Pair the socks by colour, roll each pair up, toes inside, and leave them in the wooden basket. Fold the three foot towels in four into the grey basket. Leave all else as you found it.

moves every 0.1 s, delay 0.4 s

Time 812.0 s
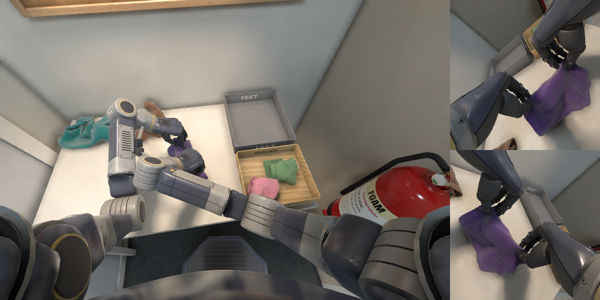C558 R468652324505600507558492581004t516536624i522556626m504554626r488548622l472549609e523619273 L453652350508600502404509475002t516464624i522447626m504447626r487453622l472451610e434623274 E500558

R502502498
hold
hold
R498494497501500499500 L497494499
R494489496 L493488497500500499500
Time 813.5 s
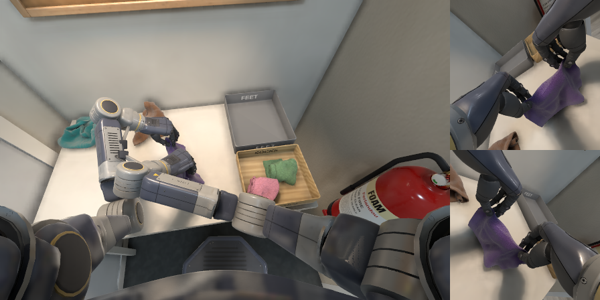C558 R462644319508599511558486581004t516536624i522556626m504554626r488548622l472549609e517616273 L447645346513599504404514475002t516464624i522447626m504447626r487453622l472451610e433624272 E500558

R501498499502500499500
R504500500 L503499501500499499500
R508502503500500500500 L508502504
R512505505499500501500 L512504505500500501500
R516508506 L515507506
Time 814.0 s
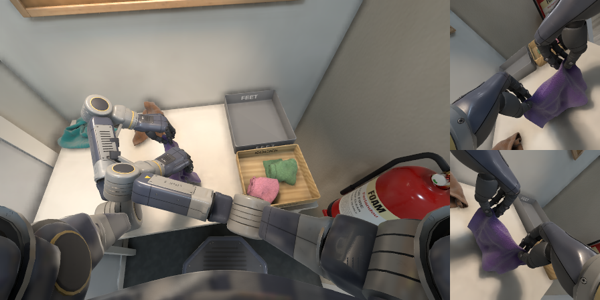C558 R461640319511598515557481580004t516536624i522556626m504554626r488548622l472549609e514614272 L446640345519598505405519476002t516464624i522446626m504447626r487453622l472451610e432623273 E500558

R517509507499500501500 L516508507500500502500
R515509507498500501500 L514508507500500502500
R513509506498500502500 L513508506500500502500
R512509505498500502500 L512509506500500503500
R512510505498500502500 L511510505499500503500
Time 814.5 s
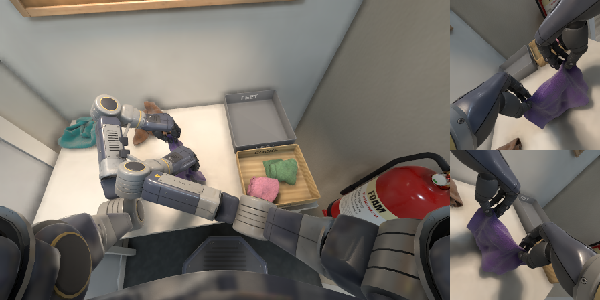C558 R467643321511598515557482580004t516536624i522556626m504554626r488548622l472549609e518617272 L451643348518598504405519475002t516464624i522446626m504447626r487453622l472451610e433623274 E500558

R511511505498500502500 L510510505499500503500
R511511504497500502500 L510510505500500504500
R510511504497500502500 L510511504500500504500
R510512504497500502500 L510510504500500503500
R511512504497500502500 L510510505499500503500
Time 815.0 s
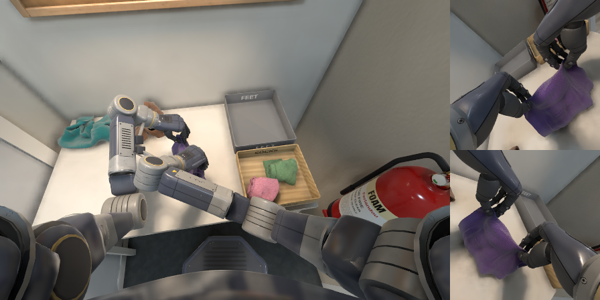C558 R472648325508599511558486581004t516536624i522556626m504554626r488548622l472549609e524620271 L457648351514599503404514475002t516464624i522447626m504447626r487453622l472451610e435623275 E500558

R511511504497500502500 L510510505499500504500
R511511504497500502500 L510511505500500504500
R511511504497500503500 L510510505500500504500
R511511504497501503500 L510510505499500504500
R511512504497501502500 L510510505499500504500
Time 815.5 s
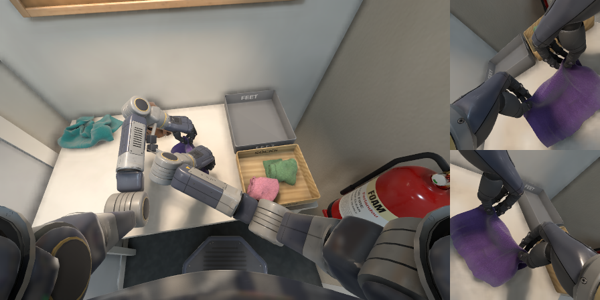C558 R477655328504600505558493581004t516536624i522556626m504554626r488548622l472549609e529622270 L462655355507600501403507475002t516464624i522447626m504447626r487453622l472451610e436622277 E500558

R512512505497500502500 L510510505500500504500
R511511504496500502500 L510510505500500503500
R510510503497500502500 L510509504500500503500
R510510503497500502500 L509508504500499503500
R508508502498500502500 L507506503500499503500
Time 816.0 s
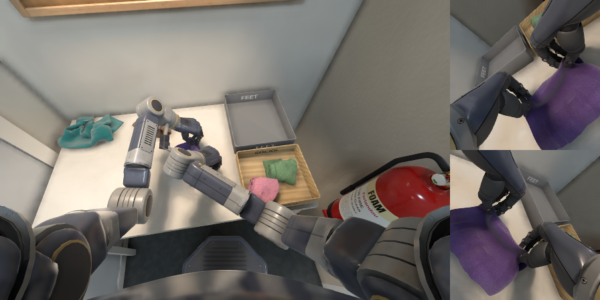C558 R482661331500600500558500581004t516536624i522556626m504554626r488548622l472549609e533624269 L467661357499600499403499475002t516464624i522447626m504447626r487453622l472451610e438621279 E500558

R506506501498500501500 L505504502500500502500
R504503500 L502502501
hold
hold
hold
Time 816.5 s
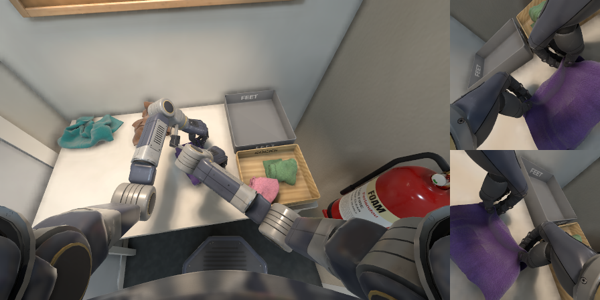C558 R486666333496600495558506581004t516536624i522556626m504554626r488548622l472549609e536625268 L471666360494600498404494475002t516464624i522447626m504447626r487453622l472451610e440620282 E500558

R499496497501500500500 L498494498
R497491495502500499500 L496489497501500499500
R496486494502499498500 L494485496501499497500
R494482494502499498500 L492482495501499496500
R494479494503499498500 L491479496501499496500
R495478494504499497500 L492477496501499496500
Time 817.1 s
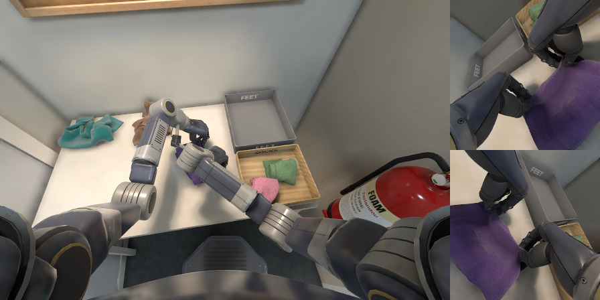C558 R487666333496600495558507581004t516536624i522556626m504554626r488548622l472549609e536626267 L471666360494600498403493475002t516464624i522447626m504447626r487453622l472451610e440620282 E500558

R496478495504499497500 L493477497501499496500
R497478496504499497500 L494477497502499495500
R498479496503499497500 L495477498502499495500
R499479497503499497500 L495478498501499496500
R500479498504499497500 L497478499501498496500
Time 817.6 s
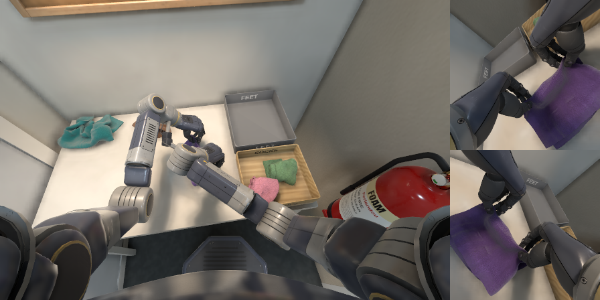C558 R484657332499600500557501582004t516536624i522556626m504554626r488548622l472549609e534625269 L468658358500600500404500474002t516464624i522447626m504447626r487453622l472451610e439621280 E500558

R501479498504498498500 L498478500502497495500
R503479499504497498500 L500477500502497495500
R505478501504496497500 L501477501502496496500
R508477504504495497500 L502476502502495496500
R509477506504495498500 L503476503502494495500
